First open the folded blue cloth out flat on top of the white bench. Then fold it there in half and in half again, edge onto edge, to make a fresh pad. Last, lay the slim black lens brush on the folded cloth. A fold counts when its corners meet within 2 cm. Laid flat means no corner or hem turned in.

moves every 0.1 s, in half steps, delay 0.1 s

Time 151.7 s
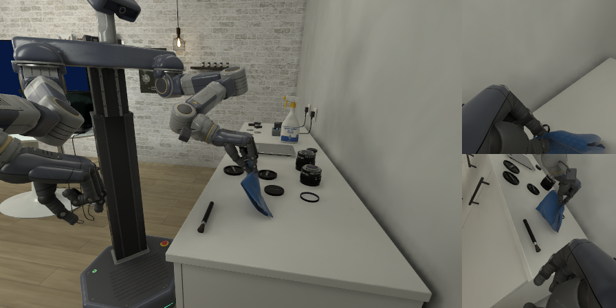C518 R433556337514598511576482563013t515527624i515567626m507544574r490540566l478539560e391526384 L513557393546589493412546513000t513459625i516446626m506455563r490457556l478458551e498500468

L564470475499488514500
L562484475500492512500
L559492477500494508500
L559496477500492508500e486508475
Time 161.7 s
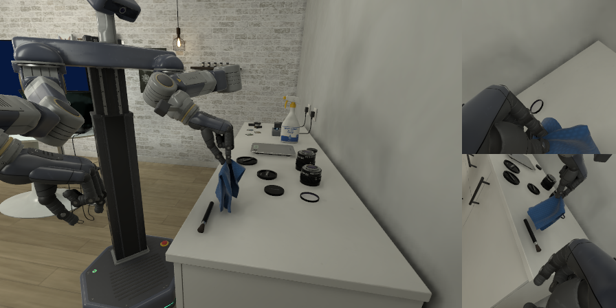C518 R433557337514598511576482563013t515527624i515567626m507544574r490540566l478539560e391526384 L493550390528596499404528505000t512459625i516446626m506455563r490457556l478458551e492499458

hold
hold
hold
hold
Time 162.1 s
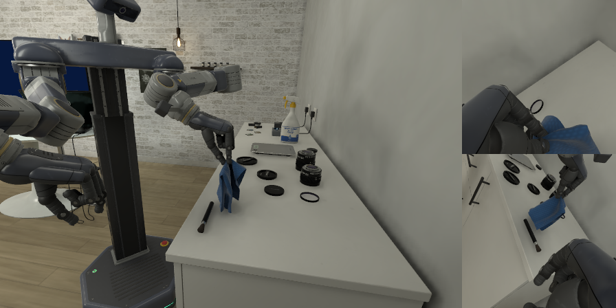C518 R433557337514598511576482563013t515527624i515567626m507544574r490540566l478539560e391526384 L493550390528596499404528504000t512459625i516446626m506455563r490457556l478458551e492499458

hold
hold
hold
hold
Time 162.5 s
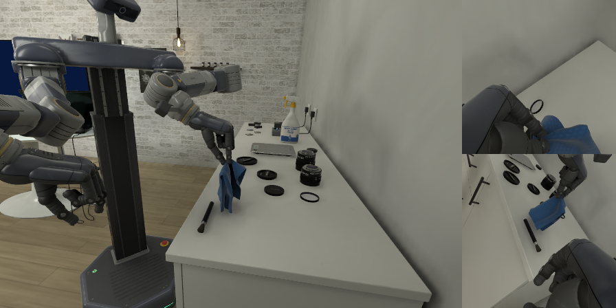C518 R433557337514598511576482563013t515527624i515567626m507544574r490540566l478539560e391526384 L493550390528596499404528505000t512459625i516446626m506455563r490457556l478458551e492499458

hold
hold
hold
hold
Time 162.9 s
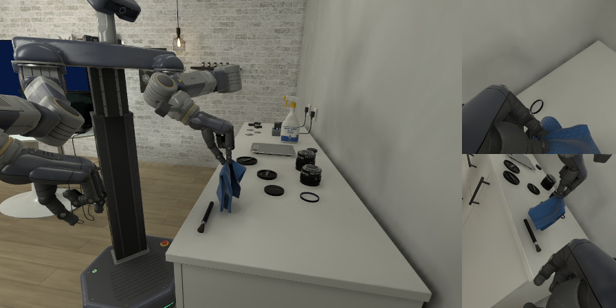C518 R433557337514598511576482563013t515527624i515567626m507544574r490540566l478539560e391526384 L493550390528596499404528505000t512459625i516446626m506455563r490457556l478458551e492499458

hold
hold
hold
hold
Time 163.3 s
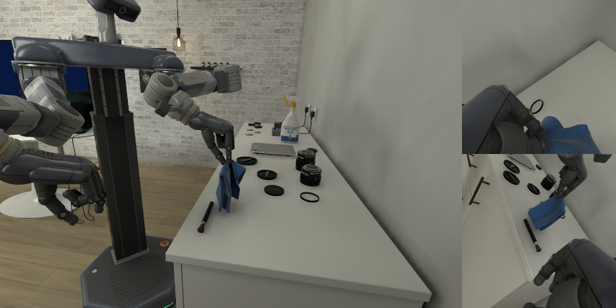C518 R433557337514598511576482563013t515527624i515567626m507544574r490540566l478539560e391526384 L493550390528596499404528505000t512459625i516446626m506455563r490457556l478458551e492499458

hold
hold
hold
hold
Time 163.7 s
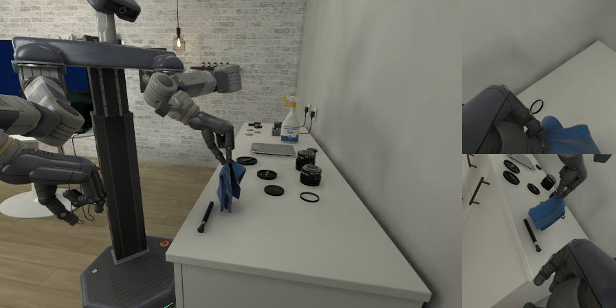C518 R433557337514598511576482563013t515527624i515567626m507544574r490540566l478539560e391526384 L493550390528596499404528505000t512459625i516446626m506455563r490457556l478458551e492499458

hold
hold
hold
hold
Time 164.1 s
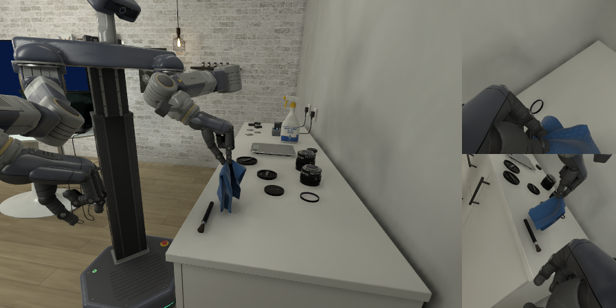C518 R433557337514598511576482563013t515527624i515567626m507544574r490540566l478539560e391526384 L493550390528596499404528505000t512459625i516446626m506455563r490457556l478458551e492499458

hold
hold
L499494504488500498500
L501492506477498494500
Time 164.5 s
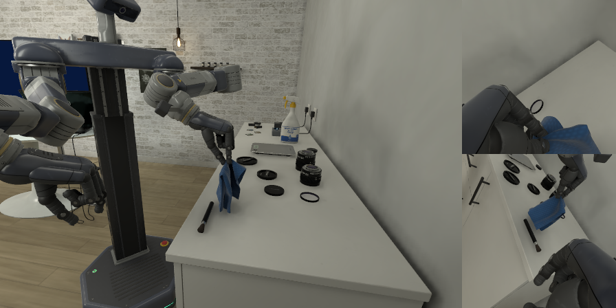C518 R433557337514598511576482563013t515527624i515567626m507544574r490540566l478539560e391526384 L493550390528596499404528505000t512459625i516446626m506455563r490457556l478458551e492499458

L500492508471498493500e511504516
L501492506471498493500e513502519
L501492506469498492500e509504516
L501492506469498490500
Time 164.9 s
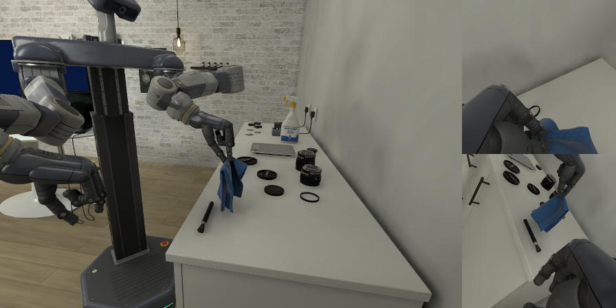C518 R433556337514598511576482563013t515527624i515567626m507544574r490540566l478539560e391526384 L493548390533592480406533497000t512459625i516446626m506455563r490457556l478458551e495500462

L501492506473498491500
L503494507479498494500
L501496504488498498500
hold
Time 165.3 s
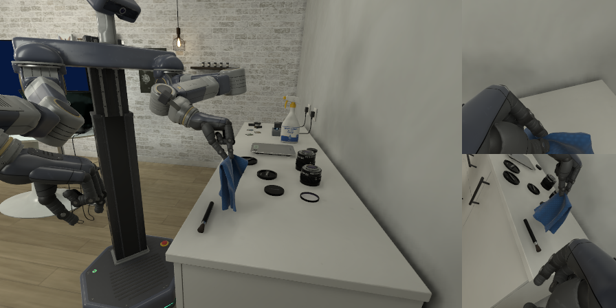C518 R433557337514598511576482563013t515527624i515567626m507544574r490540566l478539560e391526384 L494547390538584462408537489000t512459625i516446626m506455563r490457556l478458551e497501466

hold
hold
hold
hold
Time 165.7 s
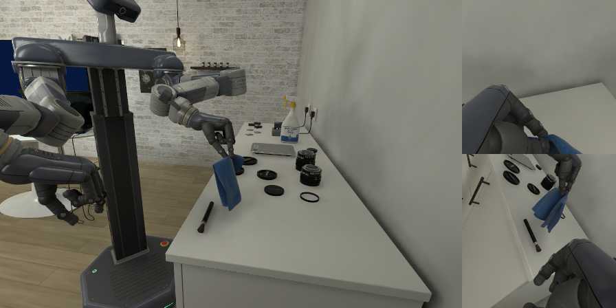C518 R433557337514598511576482563013t515527624i515567626m507544574r490540566l478539560e391526384 L494547390539584461408537488000t512459625i516446626m506455563r490457556l478458551e497502466

hold
hold
hold
hold
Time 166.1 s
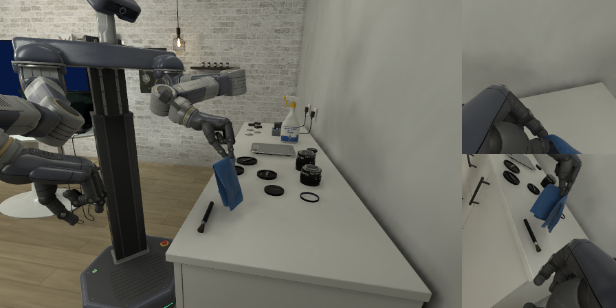C518 R433557337514598511576482563013t515527624i515567626m507544574r490540566l478539560e391526384 L494547390539584461408537488000t512459625i516446626m506455563r490457556l478458551e497502466

hold
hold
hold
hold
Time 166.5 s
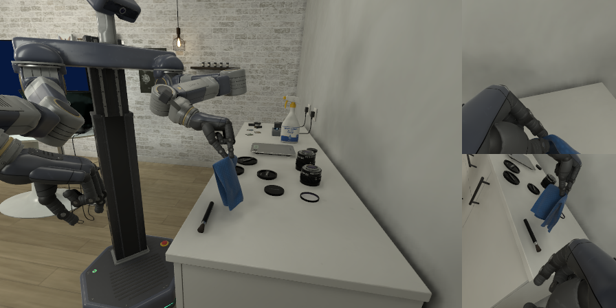C518 R433557337514598511576482563013t515527624i515567626m507544574r490540566l478539560e391526384 L494547390539584461408537488000t512459625i516446626m506455563r490457556l478458551e497502466

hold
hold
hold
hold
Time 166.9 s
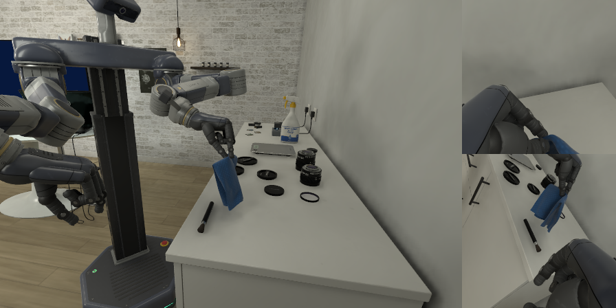C518 R433557337514598511576482563013t515527624i515567626m507544574r490540566l478539560e391526384 L494547390539584461408537488000t512459625i516446626m506455563r490457556l478458551e497502466

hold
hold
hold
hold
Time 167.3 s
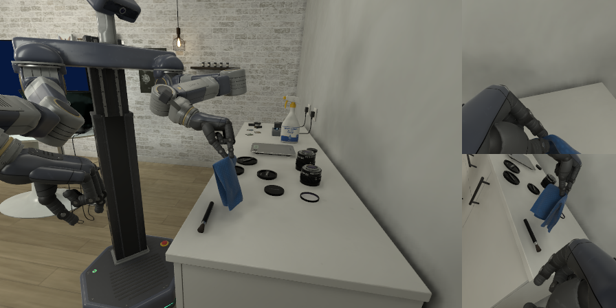C518 R433557337514598511576482563013t515527624i515567626m507544574r490540566l478539560e391526384 L494547390539584461408537488000t512459625i516446626m506455563r490457556l478458551e497502466

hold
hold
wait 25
L496502499509502506500
L496504499522504512500
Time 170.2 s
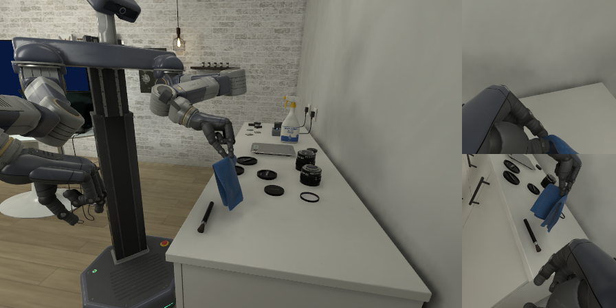C518 R433557337514598511576482563013t515527624i515567626m507544574r490540566l478539560e391526384 L494547390539584461408537488000t512459625i516446626m506455563r490457556l478458551e497502466

L496504497528504515500
L494506497529504518500e492486488
L494506497531504518500
L494506497531504518500
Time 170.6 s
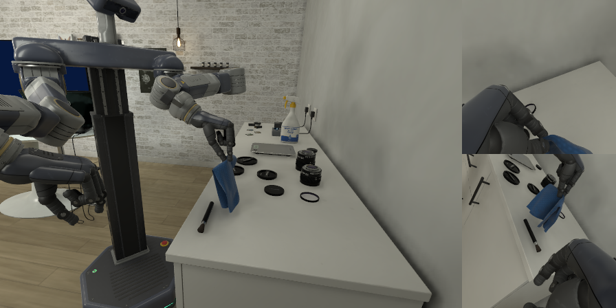C518 R433557337514598511576482563013t515527624i515567626m507544574r490540566l478539560e391526384 L493549390527594478404527497000t512459625i516446626m506455563r490457556l478458551e496500464

L494506497527504517500
L496504497522504514500
L498502500
hold
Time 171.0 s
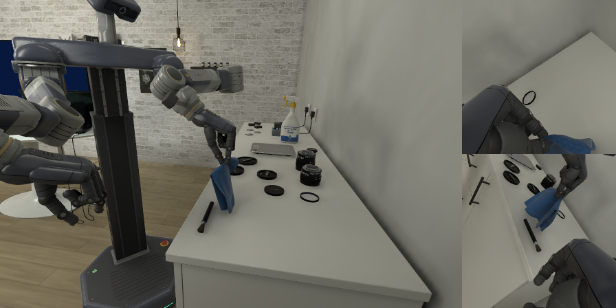C518 R433557337514598511576482563013t515527624i515567626m507544574r490540566l478539560e391526384 L492550390515599498401515504000t512459625i516446626m506455563r490457556l478458551e494499461

L497498504500500500500
hold
hold
hold
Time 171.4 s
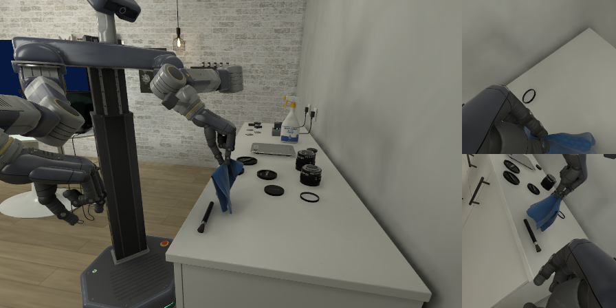C518 R433557337514598511576482563013t515527624i515567626m507544574r490540566l478539560e391526384 L492550390514599499401514505000t512459625i516446626m506455563r490457556l478458551e494500461

hold
hold
hold
hold
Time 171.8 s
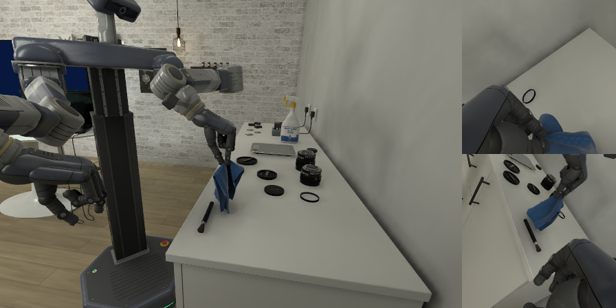C518 R433557337514598511576482563013t515527624i515567626m507544574r490540566l478539560e391526384 L492550390514599499401514504000t512459625i516446626m506455563r490457556l478458551e494500461

hold
hold
hold
hold
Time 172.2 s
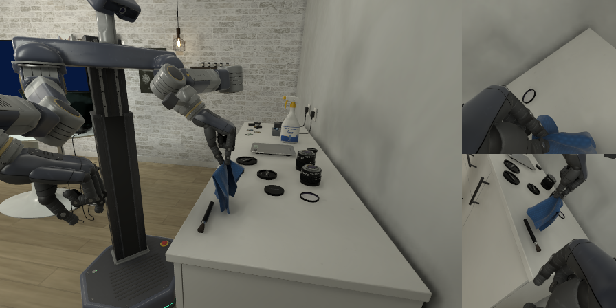C518 R433557337514598511576482563013t515527624i515567626m507544574r490540566l478539560e391526384 L492550390514599499401514504000t512459625i516446626m506455563r490457556l478458551e494500461

hold
hold
hold
hold
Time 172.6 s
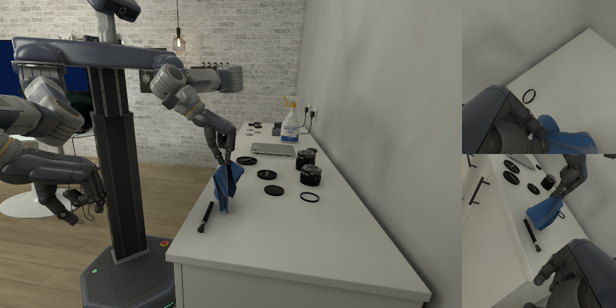C518 R433557337514598511576482563013t515527624i515567626m507544574r490540566l478539560e391526384 L492550390514599499401514504000t512459625i516446626m506455563r490457556l478458551e494500461

hold
hold
hold
hold
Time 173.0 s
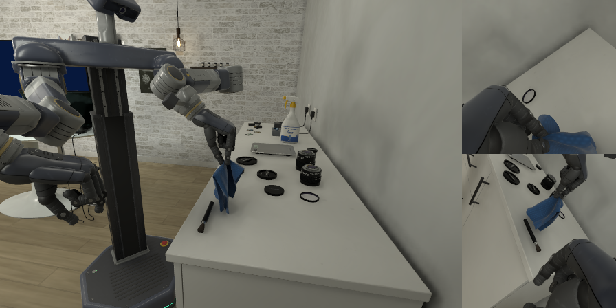C518 R433557337514598511576482563013t515527624i515567626m507544574r490540566l478539560e391526384 L492550390514599499401514504000t512459625i516446626m506455563r490457556l478458551e494500461

L497498504489498494500
L497498506478498486500
L497498507475496483500e506502509
L495498507471496482500e505504507
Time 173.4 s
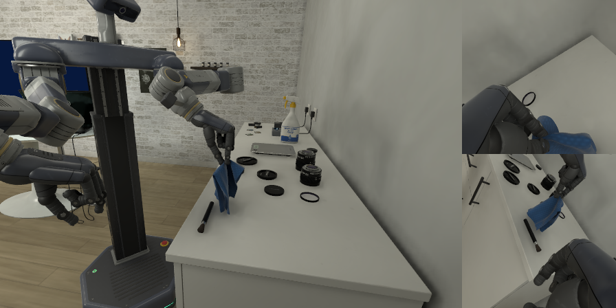C518 R433557337514598511576482563013t515527624i515567626m507544574r490540566l478539560e391526384 L492550390519598491402520502000t512459625i516446626m506455563r490457556l478458551e495500462

L495498505471496482500e502508502
L495500505471496482500
L495498505475496483500
L495498505478496486500
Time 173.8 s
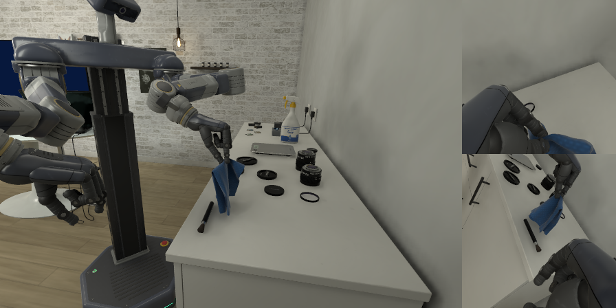C518 R433557337514598511576482563013t515527624i515567626m507544574r490540566l478539560e391526384 L492550390533590471406532493000t512459625i516446626m506455563r490457556l478458551e496501464

L495500503487498492500
hold
L500498502
hold
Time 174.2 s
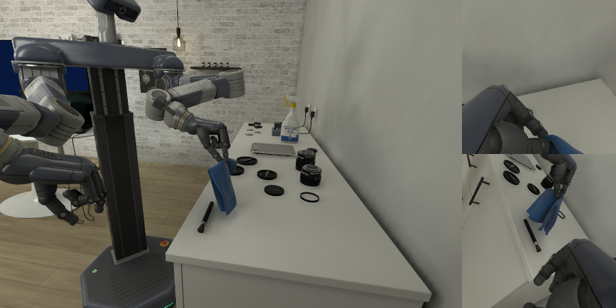C518 R433557337514598511576482563013t515527624i515567626m507544574r490540566l478539560e391526384 L491550390539584462408538488000t512459625i516446626m506455563r490457556l478458551e496503463

hold
hold
hold
hold
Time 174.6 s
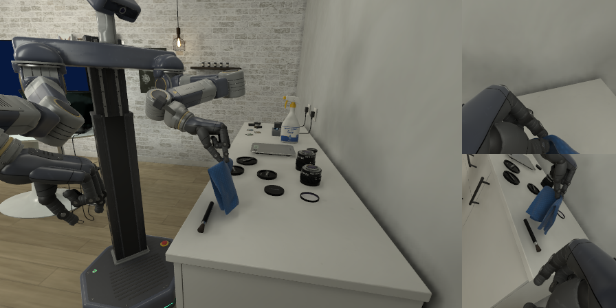C518 R433557337514598511576482563013t515527624i515567626m507544574r490540566l478539560e391526384 L491550390539584463408537488000t512459625i516446626m506455563r490457556l478458551e496503463

hold
hold
hold
hold
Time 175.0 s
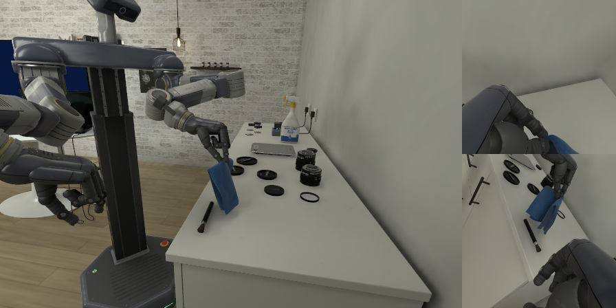C518 R433557337514598511576482563013t515527624i515567626m507544574r490540566l478539560e391526384 L491550390539584463408537488000t512459625i516446626m506455563r490457556l478458551e496503463

hold
L516516501
L537530499e508508514
L560530495503502505500e515502527
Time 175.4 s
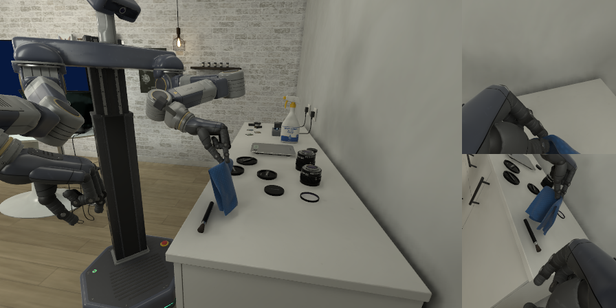C518 R432557337514598511576482563013t515527624i515567626m507544574r490540566l478539560e391526384 L493551390539584463408538488000t512459625i516446626m506455563r490457556l478458551e496504464

L579520492509504508500e519498538
L591514491516508513500e517494538
L596510489521510518500e517494540
L598514488523510519500e510498524
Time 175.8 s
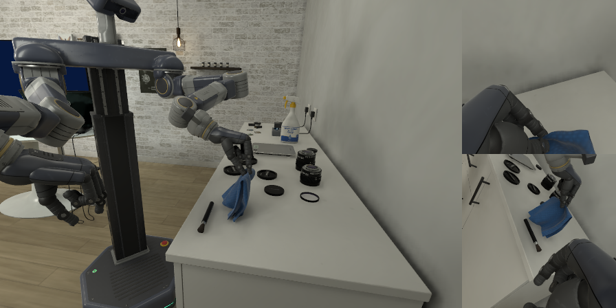C518 R433557337514598511576482563013t515527624i515567626m507544574r490540566l478539560e391527384 L509557388533589468406533494000t512459625i516446626m506455563r490457556l478458551e500504471

L596526487527510519500e501504504
L584536487526510523500
L569542489524510525500
L554548492522508524500
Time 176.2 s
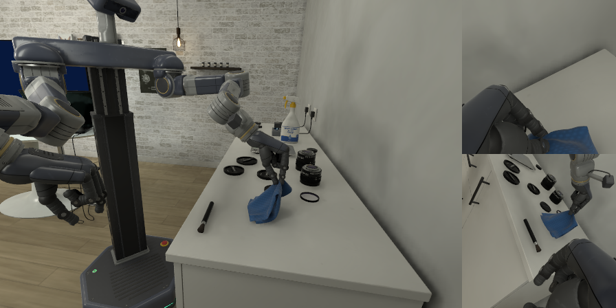C518 R433557337514598511576482563013t515527624i515567626m507544574r490540566l478539560e391526384 L530563386516598485402517506000t512459625i516446626m506455563r490457556l478458551e501504473

L544548494520506524500
L532548494516504525500
L521542496510502524500
L512534500505500519500
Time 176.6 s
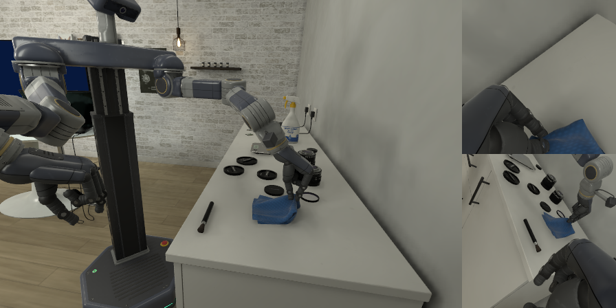C518 R433557337514598511576482563013t515527624i515567626m507544574r490540566l478539560e391526384 L540574384496600500401496511000t512459625i516446626m506455563r490457556l478458551e497511465

L506526501502500513500
L502514502501500506500
L497502504500500502500
hold
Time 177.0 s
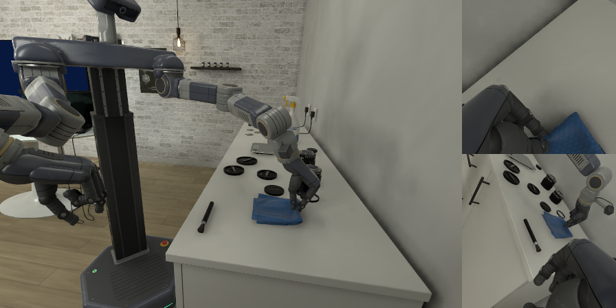C518 R433557337514598511576482563013t515527624i515567626m507544574r490540566l478539560e391526384 L542580384484599502402484511000t512459625i516446626m506455563r490457556l478458551e493515460

L498498502
hold
hold
hold
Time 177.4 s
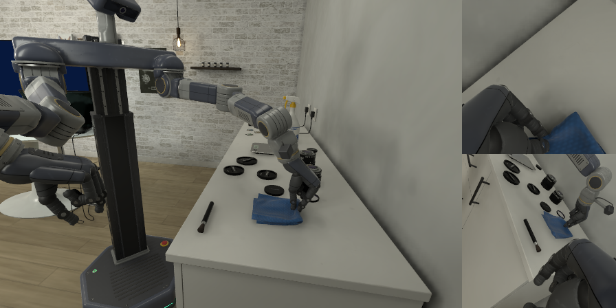C518 R433557337514598511576482563013t515527624i515567626m507544574r490540566l478539560e391526384 L542580384484599502402484511000t512459625i516446626m506455563r490457556l478458551e493515460

hold
L495496503
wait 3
Lt505479491i504523490m500500501l500500501
Lt504490495i502511495m500501505r500501502l500500503
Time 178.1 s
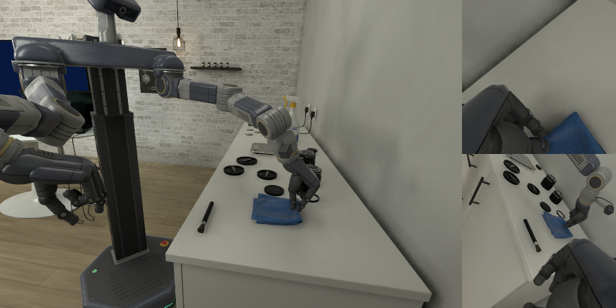C518 R433557337514598511576482563013t515527624i515567626m507544574r490540566l478539560e391526384 L542580384484599502402484511000t512459625i516446626m506455563r490457556l478458551e494515460

Lt503504499i500498499m500502508r500501505l501502506
Lt502509500i498492499m500500506r500502505l501502507
Lt503510500i499491499m500500505l501502505
Lm500499503r500500502
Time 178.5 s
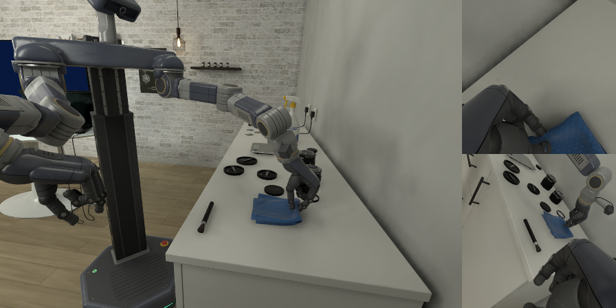C518 R433557337514598511576482563013t515527624i515567626m507544574r490540566l478539560e391526384 L542580384484599502402484511000t515465624i516442625m506456570r490458561l478460557e494515460

Lt500502500i499497500r500500502l500500502
Lm500500502
Li500501500r500500502
Li500501500r500500502l501500500
Lm500500501
Lr500501501
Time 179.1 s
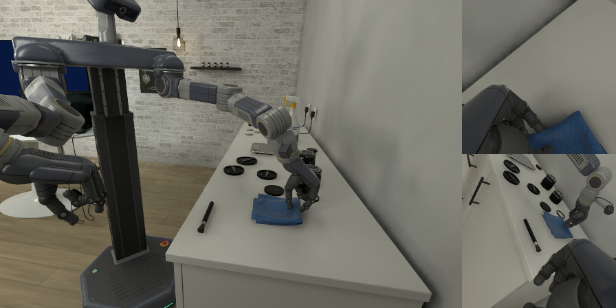C518 R433557337514598511576482563013t515527624i515567626m507544574r490540566l478539560e391526384 L542580384484599502402484511007t515469624i515438625m506456574r490459565l479461560e494515460

Lr500501501
L497486504498500498500
L497468504499502494500
L497454504500504492500e506472509
L493446505498504489500
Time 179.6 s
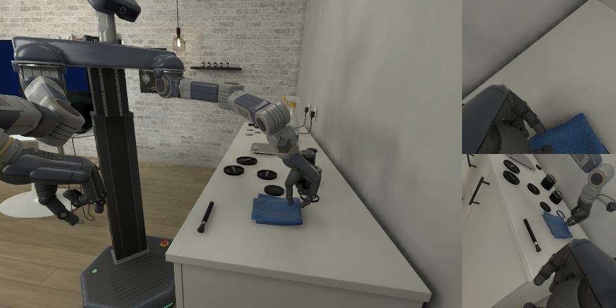C518 R433557337514598511576482563013t515527624i515567626m507544574r490540566l478539560e391526384 L542576384487599502402487512007t515469624i515438625m506456574r490460566l479461559e495514461

L490452512496508487500
L479470523495518485500
L472484531491524484500
Re499496496 L466496538489526484500e528490578
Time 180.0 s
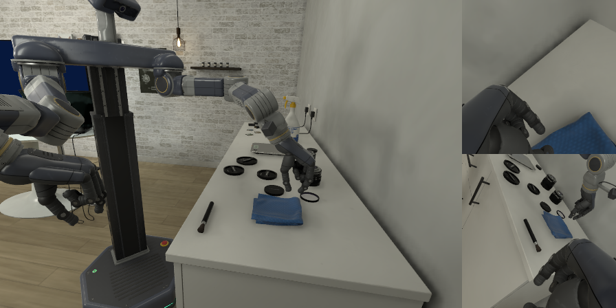C518 R433557337514598511576482563013t515527624i515567626m507544574r490540566l478539560e391526384 L539567387498600499403499522007t515469624i515438625m506456574r490460566l479461559e500508470

L462504542489526482500e522490577
L458506541489526482500e517500574
L458506541489528484500e511502569
L458508541489528484500
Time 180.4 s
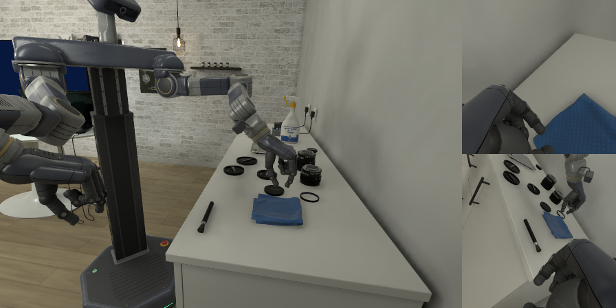C518 R433557337514598511576482563013t515527624i515567626m507544574r490540566l478539560e392526384 L532568396511599489410515541007t515469624i515438625m506456574r490460566l479461559e505506489

L460506541489526484500
L460506541491526484500
Re494498497 L460508541491528482500e496516566
L462508542489528482500e491520568
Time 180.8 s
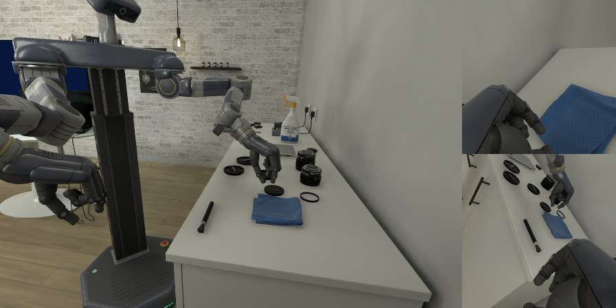C518 R433557337514598511576482563013t515527624i515567626m507544574r490540566l478539560e392526384 L524570405521595478423530557007t515469624i515438625m506456574r490460566l479461559e506508505

L462508542489526484500e487530571
L462506542489526484500e480536572
L464506538491524484500e477536567
L469506533492522486500e475534556
